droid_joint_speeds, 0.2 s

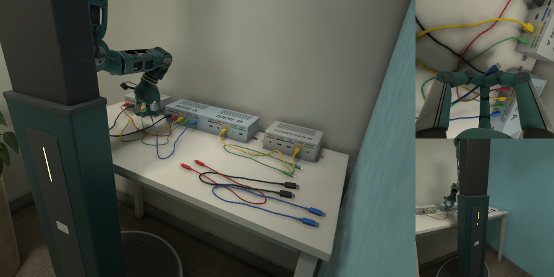R joints 13 -17 107 18 -112 -1, 287 30 74, 36 23 -90, 91 -30 29, 1, tips 0 -10 136, 6 3 134, -8 5 136. Torso joints 840. Base. Camera -530 -605 454, 82 37 -43, 43 -90 5

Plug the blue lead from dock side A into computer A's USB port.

[-0.98, -0.01, -0.08, 0.84, 0.83, 1.95, 1.00, 0.000, 0.000, 0.000, 0.000, 0.000, 0.000, 0.000, 0.000, 0.000, 0.000, 0.000, 0.000, 0.00]
